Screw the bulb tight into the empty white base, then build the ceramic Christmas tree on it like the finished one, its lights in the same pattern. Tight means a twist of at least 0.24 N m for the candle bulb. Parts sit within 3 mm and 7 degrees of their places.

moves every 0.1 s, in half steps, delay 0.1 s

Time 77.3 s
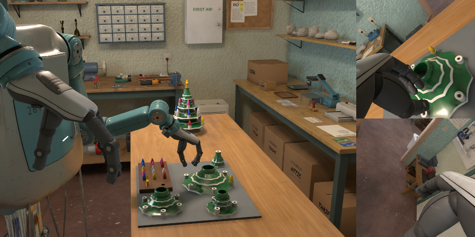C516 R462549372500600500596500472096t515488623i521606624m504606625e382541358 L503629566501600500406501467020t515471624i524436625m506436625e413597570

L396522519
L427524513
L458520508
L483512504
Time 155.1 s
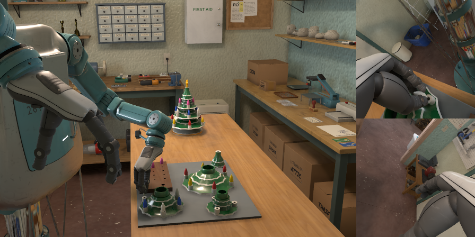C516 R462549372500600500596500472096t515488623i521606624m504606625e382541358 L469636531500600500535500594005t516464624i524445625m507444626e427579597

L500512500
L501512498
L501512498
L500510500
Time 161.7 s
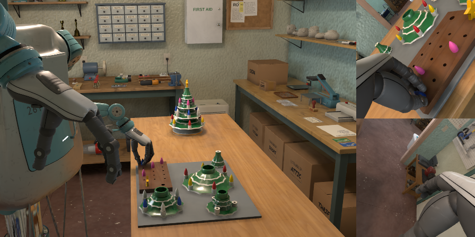C516 R462549372500600500596500472096t515488623i521606624m504606625e382541358 L460642603500600500402500518006t515464625i525444626m507442626e371575589

Lt501486495i498504498m499505497
Lt501486495i499506497
L500498500m500506497
L500484500i499507498m500507497
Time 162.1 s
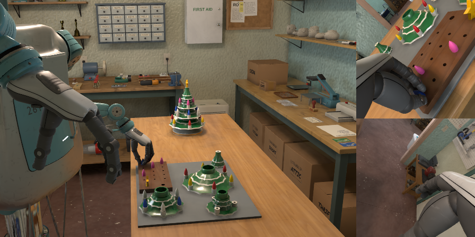C516 R462549372500600500596500472096t515488623i521606624m504606625e382541358 L460642603500600500402500518004t515462624i524444626m506442625e371575589

L502468496
L506462481500498500500
L512462462500496500500
L522468433500492500500
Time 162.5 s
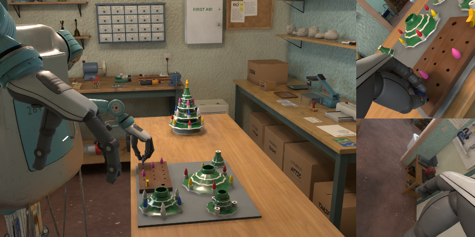C516 R462549372500600500596500472096t515488623i521606624m504606625e382541358 L460637602500600500402500518003t515462624i524444626m506442625e370574590

L532476409499492502500
L536482398499492502500e520550448
L535488395500494500500e526552444
L536492394500494500500e528538464
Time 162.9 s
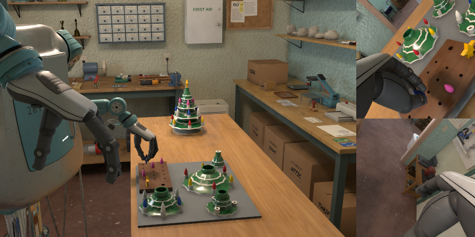C516 R462549372500600500596500472096t515488623i521606624m504606625e382541358 L466631584499600500401499512003t515462624i524444626m506442625e371581582

L536496394500494500500e535528484
L536500394498494499500e540528487
L535504395498494499500e545532475
L534508397500492500500e550532469
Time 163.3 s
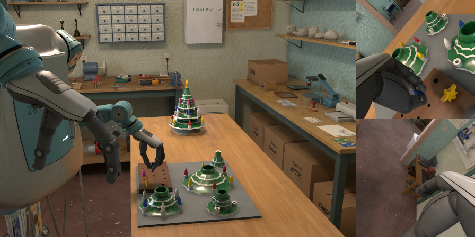C516 R462549372500600500596500472096t515488623i521606624m504606625e382541358 L474631561500600500400500507003t515462624i524444626m506442625e379588576

L531516405500492500500e550530469
L522524431500494500500e536520481
L513530460500496500500e519510486
L505520483
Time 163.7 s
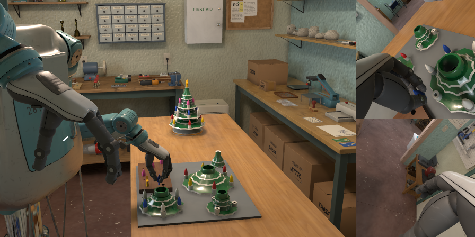C516 R462549372500600500596500472096t515488623i521606624m504606625e382541358 L480634542500600500400500502003t515462624i524444626m506442625e389594570

hold
hold
L500500500
hold
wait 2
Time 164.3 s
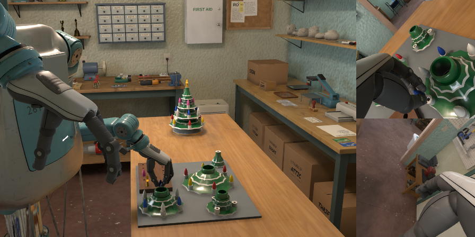C516 R462549372500600500596500472096t515488623i521606624m504606625e382541358 L481636540500600500400500501003t515462624i524444626m506442625e390595569

L499500502
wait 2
Lt500489496
hold
L500504500
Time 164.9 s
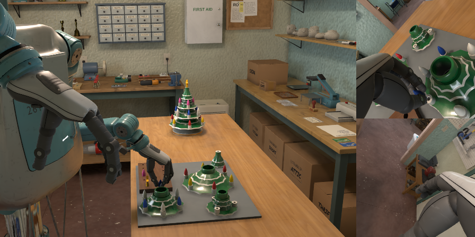C516 R462549372500600500596500472096t515488623i521606624m504606625e382541358 L481636540500600500400500501003t515462624i524444626m506442625e390595569

L500508500499500497500e502498512
L500510500e501496513
L500512500e501498507
L500512500
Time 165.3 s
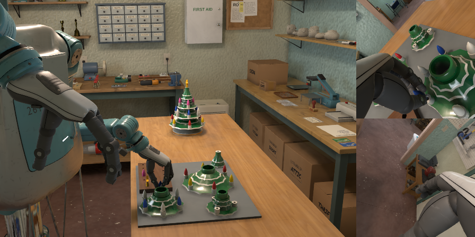C516 R462549372500600500596500472096t515488623i521606624m504606625e382541358 L481638540501600499400501501003t515462624i524445626m506442625e389594571

L500512500
L500510500
L500512500
L500510500
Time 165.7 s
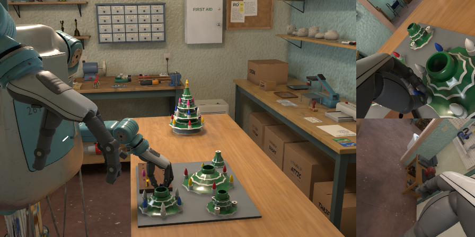C516 R462549372500600500596500472096t515488623i521606624m504606625e382541358 L481640540501600499400501501003t515462624i524445626m506442625e389594571

hold
L500500500
hold
hold
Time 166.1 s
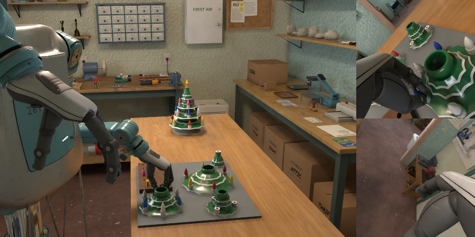C516 R462549372500600500596500472096t515488623i521606624m504606625e382541358 L481641540501600499400501501003t515462624i524445625m506442625e389594570

hold
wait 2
Lt501491497i499504498m500505498
Lt500498499i500501499m500501499
Lt500501500i500499500m500499500
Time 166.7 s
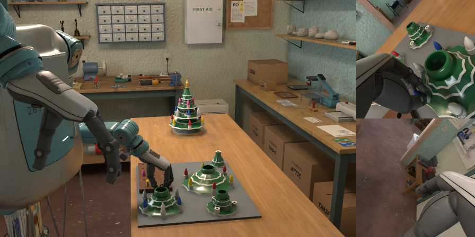C516 R462549372500600500596500472096t515488623i521606624m504606625e382541358 L481641540501600499400501501004t515463624i524445625m507442625e389594570

Lt500501500i500498500m500498500
Lt500502500i500498500m500498500
Lt500502500i500497500m500497500
Lt500506500i500492500m500494500
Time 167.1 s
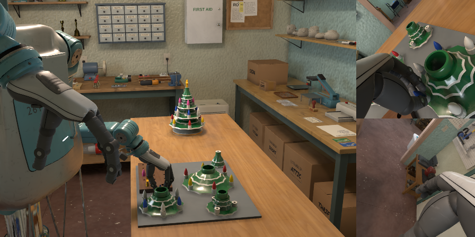C516 R462549372500600500596500472096t515488623i521606624m504606625e382541358 L481641540501600499400501501008t515465624i525443625m507440625e389594570

hold
Li499495500m500498500
hold
L500494500
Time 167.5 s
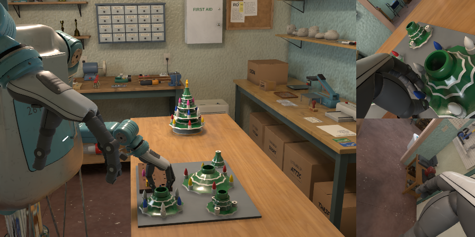C516 R462549372500600500596500472096t515488623i521606624m504606625e382541358 L481641540501600499400501501020t515470624i524436625m507435625e389594570

L500476500
L498458504500496500500
L494454515500478500500e497502492
L487460531502460501500e493498497
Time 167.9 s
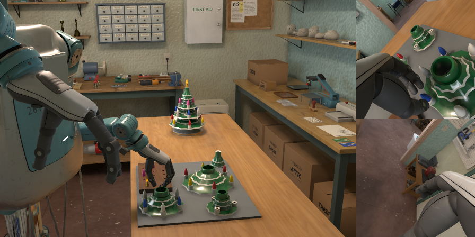C516 R462549372500600500596500472096t515488623i521606624m504606625e382541358 L480635541501600499400501498019t515470624i524436625m507436625e389594571

L473472554501446503500e484492508
L463484578499438502500e473484519
L456496594500434500500e463482517
L451504601502434501500e464478519
